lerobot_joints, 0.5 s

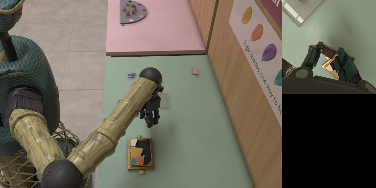R joints 144 66 52 120 -67 -90 29, 582 -351 87, 1 1 -100, 32 -95 0, 47. Torso joints 449. Base. Camera 332 -1133 1052, 19 68 -71, 97 -25 1
{"j1.pos": 143.7, "j2.pos": 65.6, "j3.pos": 51.7, "j4.pos": 120.1, "j5.pos": -67.0, "j6.pos": -90.1, "j7.pos": 28.6, "grip.pos": 42, "t1.pos": 449.2, "forward.pos": 0.0, "left.pos": 0.0, "turn_left.pos": 0.0}

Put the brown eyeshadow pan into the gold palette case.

{"j1.pos": 150.2, "j2.pos": 78.0, "j3.pos": 46.6, "j4.pos": 124.4, "j5.pos": -71.8, "j6.pos": -97.1, "j7.pos": 53.9, "grip.pos": 37, "t1.pos": 450.1, "forward.pos": 0.0, "left.pos": 0.0, "turn_left.pos": 0.0}
